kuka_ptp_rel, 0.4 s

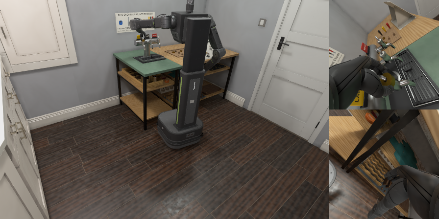R joints -40 13 0 84 0 -12 0, 164 -299 601, -7 -18 -98, 99 13 -10, 81, tips 13 -10 103, 18 89 104, 3 90 105, -11 90 102, -24 88 86. L joints 77 40 -84 64 111 -59 -54, 620 205 995, -1 0 -100, -38 92 1, 28, tips 14 -19 105, 19 -60 105, 4 -59 105, -9 -35 48, -18 -35 43. Torso joints 801. Base. Camera -1464 990 1515, 74 -39 -55, -44 -90 5

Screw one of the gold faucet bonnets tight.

L: PTP_REL {A1 -0.15, A2 -0.10, A3 0.29, A4 -0.32, A5 0.26, A6 -0.26, A7 -0.90}
L: GRIP(13.5)
L: SET_thumb({thumb_x -2.4, thumb_y 0.0, thumb_z -0.2})
L: SET_ring({ring_x 0.2, ring_y -0.8, ring_z -0.9})
